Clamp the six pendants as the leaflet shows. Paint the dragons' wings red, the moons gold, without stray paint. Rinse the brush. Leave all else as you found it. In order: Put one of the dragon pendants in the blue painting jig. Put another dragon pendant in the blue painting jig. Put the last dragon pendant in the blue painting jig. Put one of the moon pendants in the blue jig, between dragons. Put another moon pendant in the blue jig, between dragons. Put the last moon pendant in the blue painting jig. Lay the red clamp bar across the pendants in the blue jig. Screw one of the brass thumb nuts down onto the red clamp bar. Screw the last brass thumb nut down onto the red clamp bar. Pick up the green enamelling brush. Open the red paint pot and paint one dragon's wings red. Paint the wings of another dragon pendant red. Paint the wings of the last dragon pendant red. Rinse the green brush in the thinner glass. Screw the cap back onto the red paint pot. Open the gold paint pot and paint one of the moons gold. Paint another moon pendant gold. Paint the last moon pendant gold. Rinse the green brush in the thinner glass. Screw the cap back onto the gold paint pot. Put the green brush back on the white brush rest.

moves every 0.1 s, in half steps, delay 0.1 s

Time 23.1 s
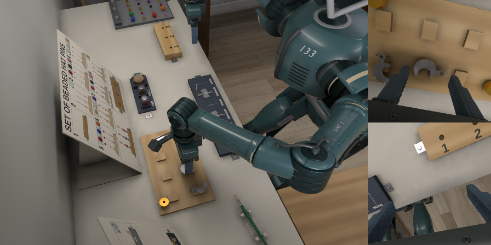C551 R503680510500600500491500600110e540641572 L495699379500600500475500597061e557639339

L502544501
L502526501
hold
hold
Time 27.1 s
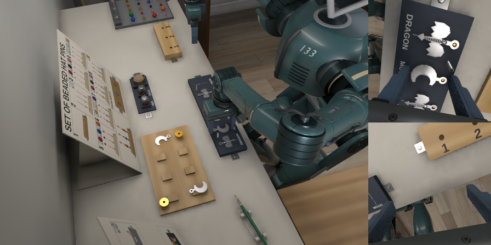C551 R503680510500600500491500600110e540641572 L523705414500600500404500472060e552629348

L499480496
L496438486500498500500
L485426460500496500500
L471456426500494500500
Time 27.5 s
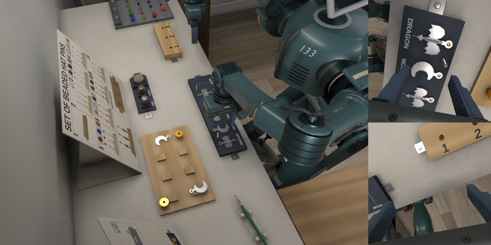C551 R503680510500600500491500600110e540641572 L523697412499600500404499471060e554627347

L461488402500490500500
L460498393500490500500e545516455
L460500393500490500500e544514461
L459500395500490500500e535514469
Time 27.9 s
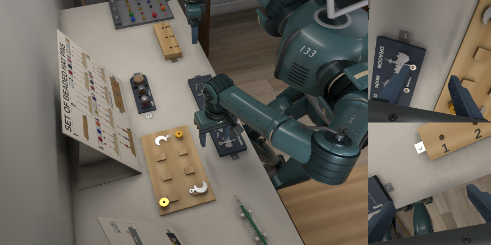C551 R503680510500600500491500600110e540641572 L515694391500600500406500465060e564628337

L459500395498490499500
L459500395498490499500
L464512407500492500500
L473532427499494502500
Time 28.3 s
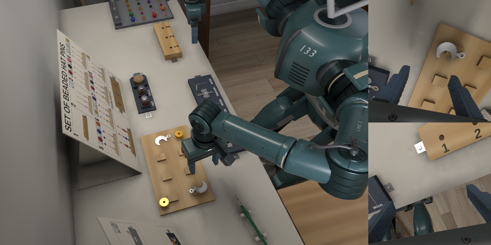C551 R503680510500600500491500600110e540641572 L507694369500600501409501458060e570631331

L483536455497496501500
L491520481
hold
hold
